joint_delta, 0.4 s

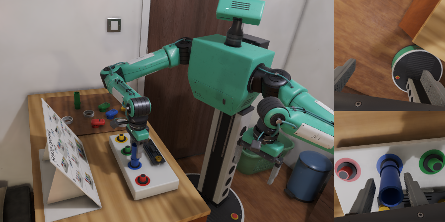R joints 71 22 -77 97 73 -98 88, 561 -36 132, -1 -1 -100, -26 -96 1, 48. L joints 60 73 -43 121 92 -110 45, 453 399 280, 0 0 -100, 0 -100 0, 110. Torso joints 678. Base. Camera 1153 626 833, -65 -58 -49, -70 71 11

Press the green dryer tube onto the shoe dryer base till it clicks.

R505500504502506493502500
